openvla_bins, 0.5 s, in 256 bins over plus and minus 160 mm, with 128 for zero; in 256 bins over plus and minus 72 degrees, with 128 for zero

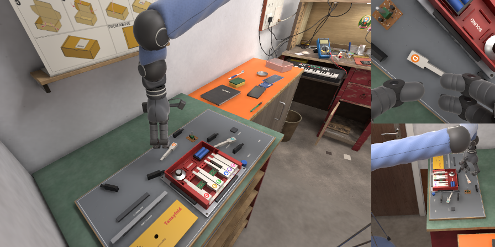R -79 61 662, 5 82 56, -3 57 -82, 18, tips 0 -22 159, 15 18 160, -15 18 160. Camera 524, -4 -80 -60

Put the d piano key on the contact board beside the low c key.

134 139 129 128 61 79 9 128 137 126 128 123 126 128 124 126
